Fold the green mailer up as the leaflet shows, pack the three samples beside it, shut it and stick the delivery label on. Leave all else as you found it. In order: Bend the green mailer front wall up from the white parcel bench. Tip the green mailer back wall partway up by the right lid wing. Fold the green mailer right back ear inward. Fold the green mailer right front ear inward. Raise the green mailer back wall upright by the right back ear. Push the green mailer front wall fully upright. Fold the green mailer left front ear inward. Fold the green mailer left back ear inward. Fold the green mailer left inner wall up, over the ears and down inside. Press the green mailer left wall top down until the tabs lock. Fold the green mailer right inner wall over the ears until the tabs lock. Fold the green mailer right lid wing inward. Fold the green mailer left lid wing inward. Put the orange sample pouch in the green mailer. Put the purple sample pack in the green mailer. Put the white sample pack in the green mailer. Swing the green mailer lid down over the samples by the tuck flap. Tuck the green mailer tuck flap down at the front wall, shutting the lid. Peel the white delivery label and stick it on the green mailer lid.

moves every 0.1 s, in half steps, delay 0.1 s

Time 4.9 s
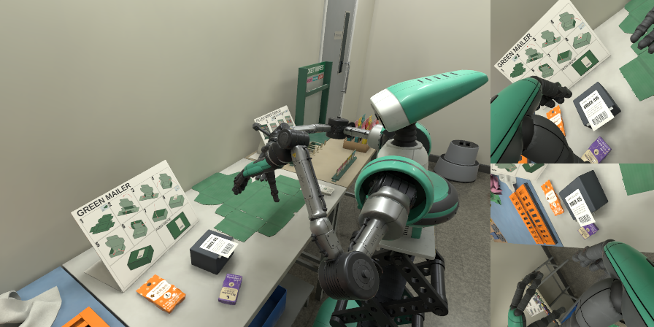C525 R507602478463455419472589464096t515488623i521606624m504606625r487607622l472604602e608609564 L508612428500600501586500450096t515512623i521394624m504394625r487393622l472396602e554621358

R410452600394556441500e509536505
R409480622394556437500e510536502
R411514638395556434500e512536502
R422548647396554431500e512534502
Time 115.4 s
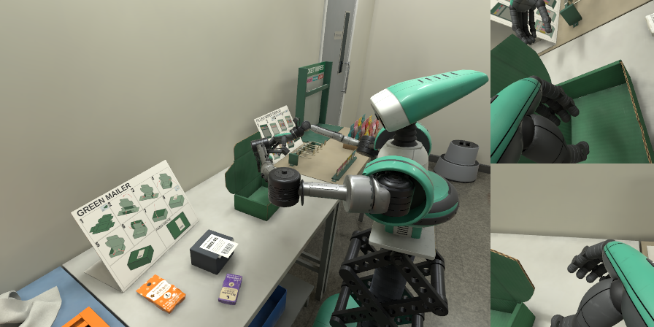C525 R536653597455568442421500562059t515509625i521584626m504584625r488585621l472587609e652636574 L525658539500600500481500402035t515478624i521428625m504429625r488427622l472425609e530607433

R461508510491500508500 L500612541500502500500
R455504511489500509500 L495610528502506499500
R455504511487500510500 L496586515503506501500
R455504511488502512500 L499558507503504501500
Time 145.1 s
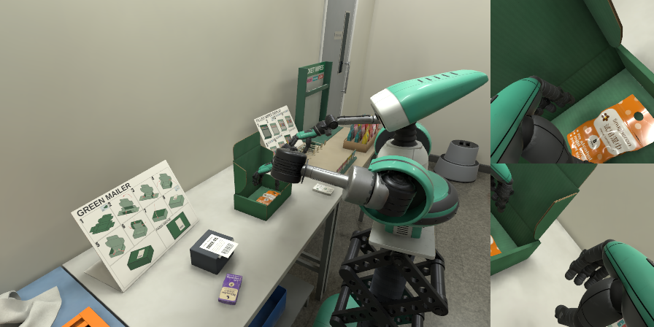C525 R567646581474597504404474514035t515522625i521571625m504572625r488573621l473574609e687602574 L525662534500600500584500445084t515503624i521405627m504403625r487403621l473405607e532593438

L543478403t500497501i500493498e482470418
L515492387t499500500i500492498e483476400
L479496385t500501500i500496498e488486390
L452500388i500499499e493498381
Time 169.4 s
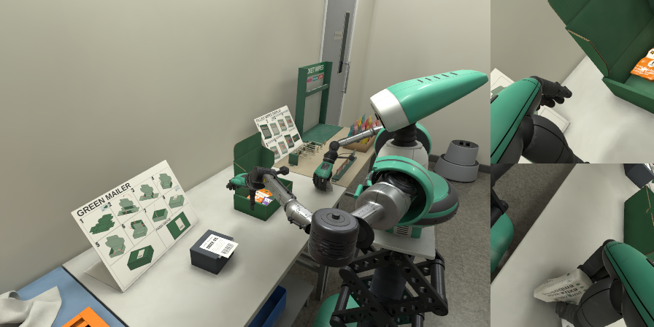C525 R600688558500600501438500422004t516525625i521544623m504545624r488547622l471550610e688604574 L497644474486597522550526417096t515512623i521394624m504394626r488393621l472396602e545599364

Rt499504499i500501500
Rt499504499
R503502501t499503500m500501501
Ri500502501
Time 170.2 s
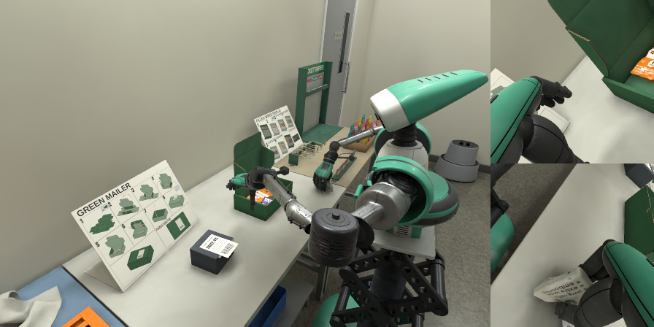C525 R600688558500600501438501422006t516525625i520546624m504546625r488547622l471550610e688604574 L497644474486597522550526417096t515512623i521394624m504394626r488393621l472396602e545599364

hold
Rt499503500
Rt499504500
hold
hold
Rt499502499
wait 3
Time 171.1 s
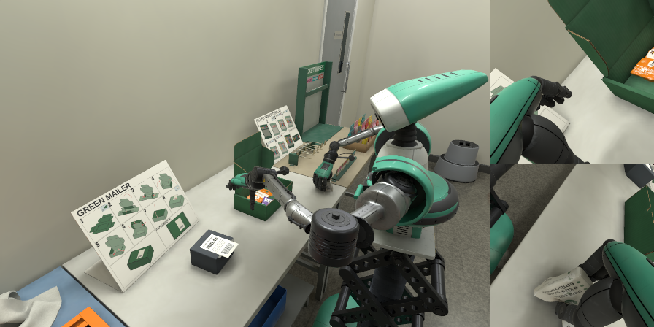C525 R600688558500600501438500422006t516525624i521546624m504546625r488547622l471550610e688604574 L497644474486597522550526417096t515512623i521394624m504394626r488393621l472396602e545599364

Rt499504500
Ri500499500
Rt499504499
Rt499503499
Rt499502499
Rt499503499
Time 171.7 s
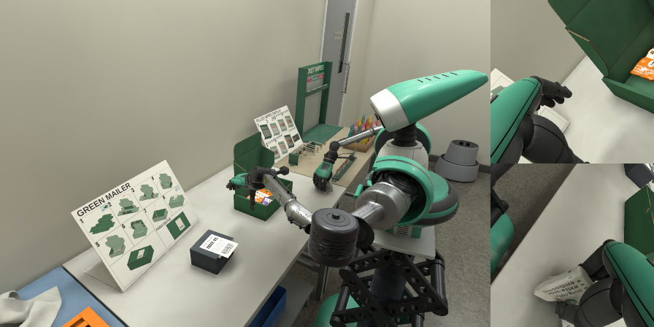C525 R600688558500600501438500422005t516525624i521546624m504546625r488547622l471550610e688604574 L497644474486597522550526417096t515512623i521394624m504394626r488393621l472396602e545599364

Rt499506499i500497499m500499499
R500498500t499507499
R500492500
R500484500t499506499
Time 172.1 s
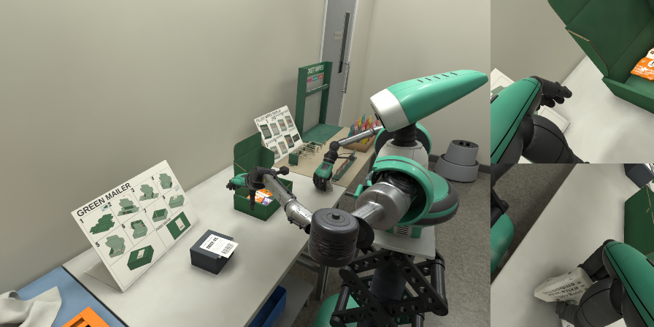C525 R600687558500600501438500422004t516526624i521546624m504545625r488547622l471550610e688604574 L497644474486597522550526417096t515512623i521394624m504394626r488393621l472396602e545599364

R500472500t499504499i500499499
R501458497t499503499
R501440497t499502499m500501500
R500420500i500501501
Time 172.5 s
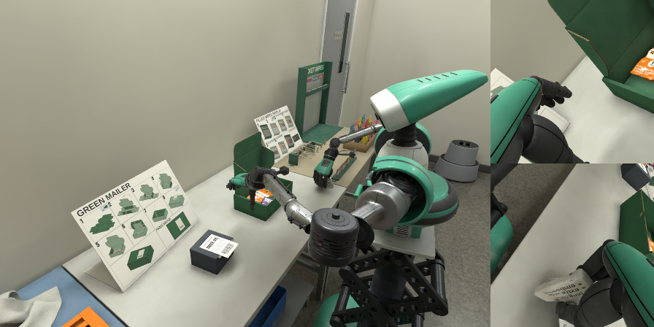C525 R600681558500600501438500422005t516524625i521543623m504545624r488547622l471550610e690599573 L497644474486597522550526417096t515512623i521394624m504394626r488393621l472396602e545599364

R493400503499510498500t499503499
R482394508499524498500t499503500i500502501
R464422518500546500500
R448460527498566501500t500506499i500498499m500499500
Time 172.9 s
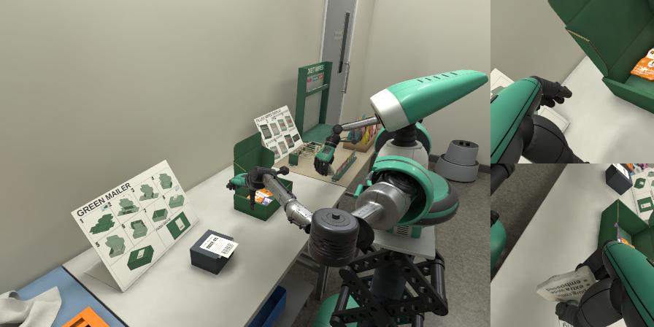C525 R596659560500600501425501434006t516525625i521546624m504546625r488547622l471550610e693592570 L497644474486597522550526417096t515512623i521394624m504394626r488393621l472396602e545599364

R441488530498578501500t500509498i499496498m500498499
R437498531501580502500t500507499i500497499m500498500
R437500531501580502500t500506499
R438500529501580502500t500507498i500496498
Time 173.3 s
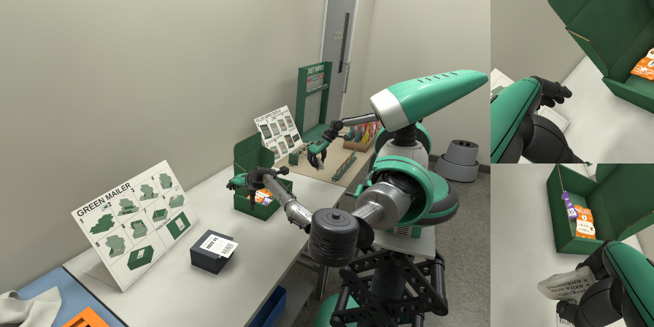C525 R583658566501600500401501484004t516527624i521546624m504545625r488547622l471550610e690596573 L497644474486597522550526417096t515512623i521394624m504394626r488393621l472396602e545599364

R437498531503580501500t500505498i499497498
R435498530503580503500t500504499i499498499m500500499e433634520
R427500512503576503500t500505499i499497499e398642511
R416500482503568501500t500509498i499495498m501498499e366630501
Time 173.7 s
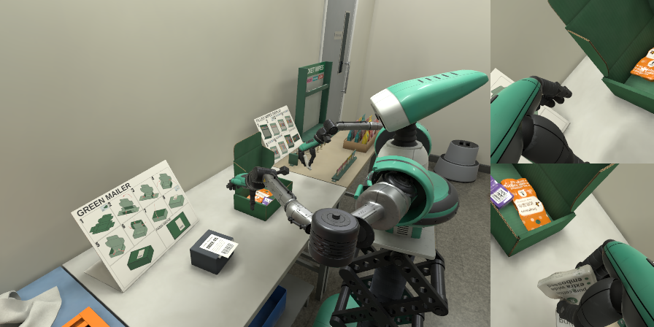C525 R572657571500600499406501533004t516527624i521547624m504545625r488547622l471550610e676621577 L497644474486597522550526417096t515512623i521394624m504394626r488393621l472396602e545599364

R414500441503544501500t500510498i499494498
R417498409503518501500t501508498
R424500393i500495498
R423500396502500499500t501506499i500496498m500499499
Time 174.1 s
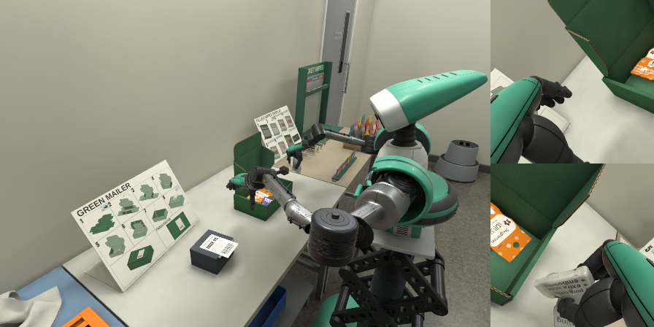C525 R553657555500600499417500556003t515528624i520546624m505545625r488547622l471550610e648638573 L497644474486597522550526417096t515512623i521394624m504394626r488393621l472396602e545599364

R413508413t500504499
R404518439t500503499i500497499
R408538474
R422556501t500507499i499496499e458506474
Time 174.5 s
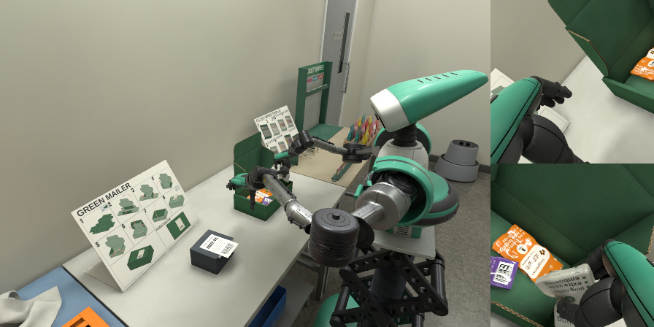C525 R536660542501600500417501556004t515527624i521547624m504545625r488547622l471550610e627642564 L497644474486597522550526417096t515512623i521394624m504394626r488393621l472396602e545599364

R455576511
R484584509t500505499
R500580504t500503499i500498499
R502566504t500502499
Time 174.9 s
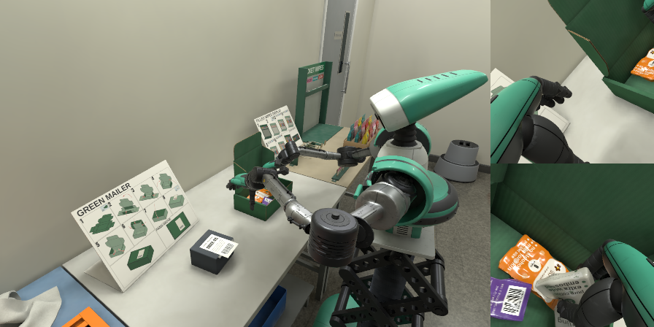C525 R528675543501600500417501556004t515527624i520546624m504546625r488547622l471550610e627646561 L497644474486597522550526417096t515512623i521394624m504394626r488393621l472396602e545599364

R501552502t500504499i500497499
R502540499t501508498i500495498
R502522499t501510498m500498499
Rt501509498
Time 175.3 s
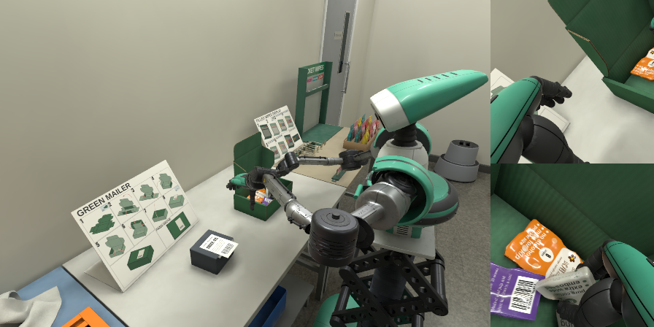C525 R528685543500600500417500556003t515528624i521546624m504545625r488547622l472550610e628649560 L497644474486597522550526417096t515512623i521394624m504394626r488393621l472396602e545599364

hold
Rt501507498
hold
Rt500503500i499500500m500503501r499504501l499503501
Rt500490503i501522505m499521505r498521505l495520503
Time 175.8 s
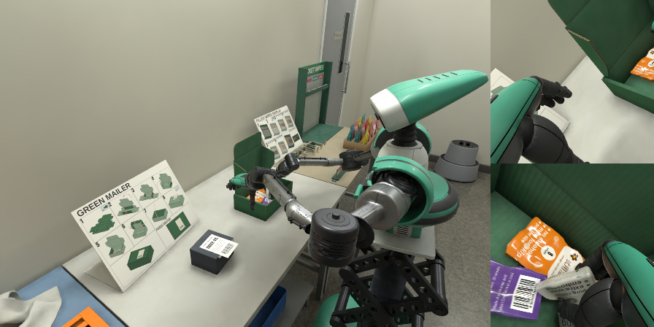C525 R528685543500600500417500556003t515528623i522546624m504545625r488547622l471550610e628649560 L497644474486597522550526417096t515512623i521394624m504394626r488393621l472396602e545599364

Rt500468501i501546503m499546504r498548503l498540499
Rt500462499i501554499m500555499r499552499l502546493
Rt500468496i498545494m501541496r501537495l503530492
Rt500486497i497530491m501523494r502516496l504516493
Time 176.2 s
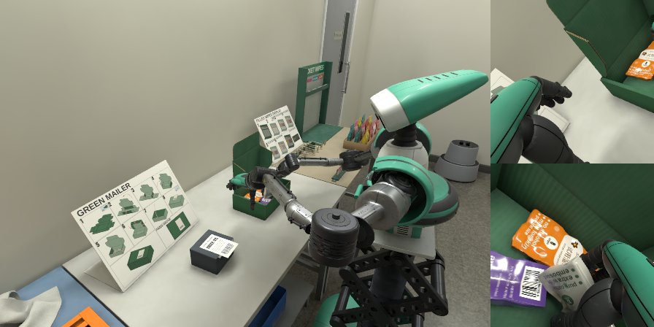C525 R528686543500600500417500556090t516495625i522598627m504601627r486601624l470597606e629649560 L497644474486597522550526417096t515512623i521394624m504394626r488393621l472396602e545599364

Rt500491497i497519492m500507498r502506498l502508496
R500500500t499492498i499513494m500501500
hold
Rt499494498i501505498
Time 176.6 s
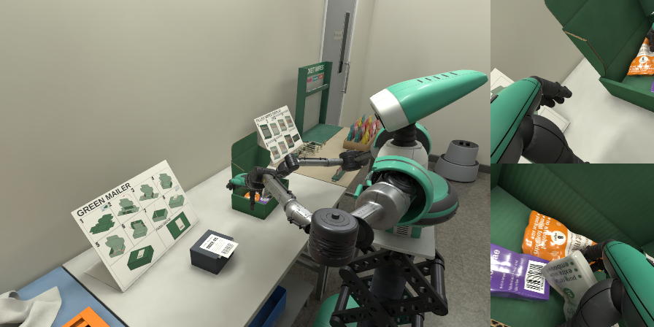C525 R528686543500600500417500556096t515488623i519614620m504607625r488607622l472604602e629649560 L497644474486597522550526417096t515512623i521394624m504394626r488393621l472396602e545599364

Rt500495498i502501499m500499500
R500498500i502499501
Ri502498501
Ri502497502
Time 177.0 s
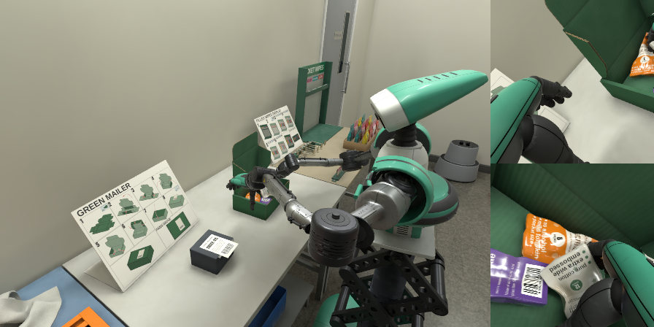C525 R528686543500600500417500556096t515486622i520613621m504606625r488607622l472604603e629649560 L497644474486597522550526417096t515512623i521394624m504394626r488393621l472396602e545599364

Rt499498499i501496502
Ri501496502
Rt499499500i501496502
Rt499500500i501497501
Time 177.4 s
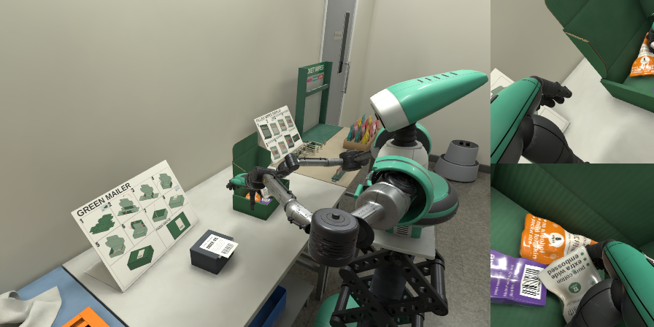C525 R528686543500600500417500556096t515485622i521608623m504606625r488607622l472604603e629649560 L497644474486597522550526417096t515512623i521394624m504394626r488393621l472396602e545599364

Rt500501500i501497501
R507500495t500502500
R516498491t500502501i500499500
R521496489t501502501
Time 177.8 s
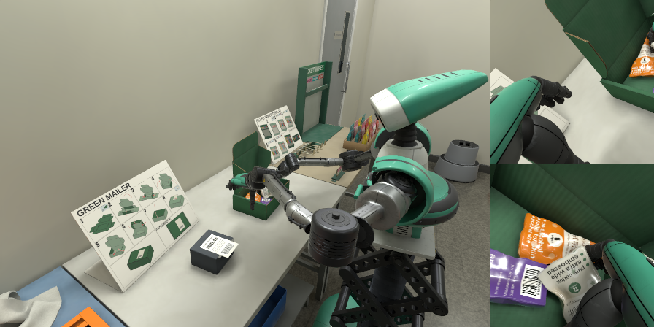C525 R529686543500600500417500556096t515488622i522605624m504606625r488607622l472604603e630649560 L497644474486597522550526417096t515512623i521394624m504394626r488393621l472396602e545599364

R520490487
R512476493t500499500i500499500
R500458500i500497501e491482508
R492434506500498500500t499496499i500496501e481474512
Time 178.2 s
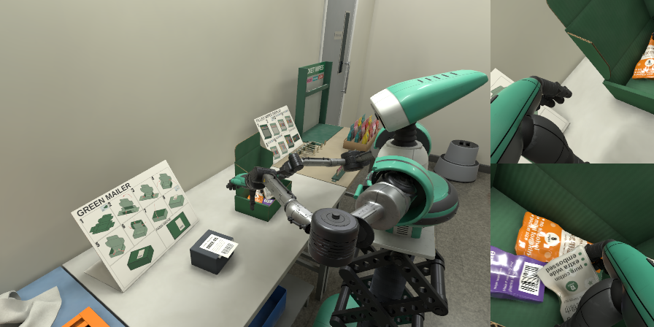C525 R532681541500600500417500556096t515490624i521602625m504606625r488607622l472604603e630648561 L497644474486597522550526417096t515512623i521394624m504394626r488393621l472396602e545599364

R491416508500494500500i500496501e478470514
R505412502500492500500t500499500i500501500e487472514
R525416493500494500500i500503500e501474517
R558434488501494502500i500504499
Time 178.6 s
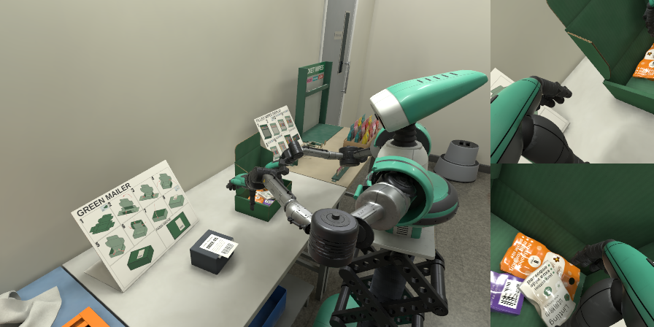C525 R533664541500600500415500553096t515487623i521602625m504606625r488607622l472604603e628642565 L496644474487597522550526417096t515512623i521394624m504394626r488393621l472396602e545599364

R590452485501494502500i500504499
R598464515502490504500
R586464559503486507500
R567466580505484507500
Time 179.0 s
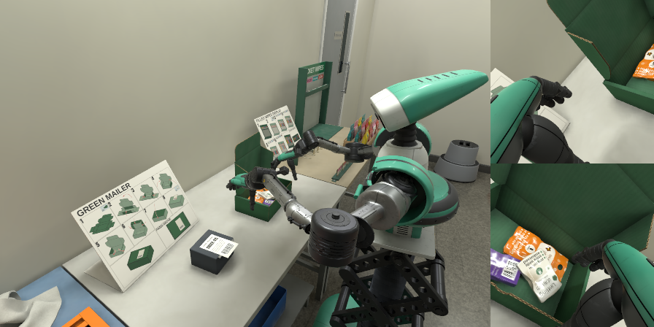C525 R549655543496600501412496548096t515487623i521605624m504606625r488607622l472604603e645639572 L497644474487597522550526417096t515512623i521394624m504394626r488393621l472396602e545599364

R552472576505484507500
R533482551502488504500
R516490522
R502498504500500500500
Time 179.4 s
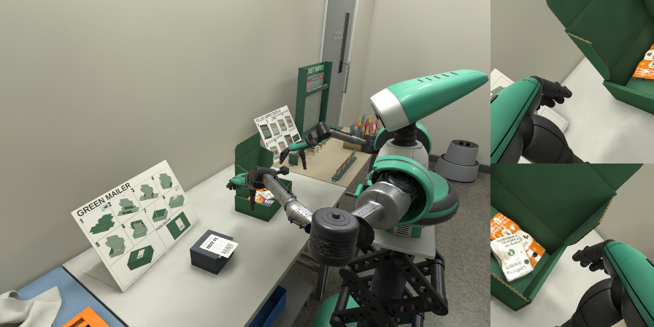C525 R558650556492600503408491539096t515487623i521606624m504606625r488607622l472604603e660632576 L497644474486597522550526417096t515512623i521394624m504394626r488393621l472396602e545599364

hold
R500500500
Rt500503501i500499500m500499500l500499500 Lt500499500i500502501r500502500l500501500
R500482511501496502500t500511501i500494501m500494500r500494500l500495503 L504506505500504500500t500494501i500509501m500506499r500507500l500504502
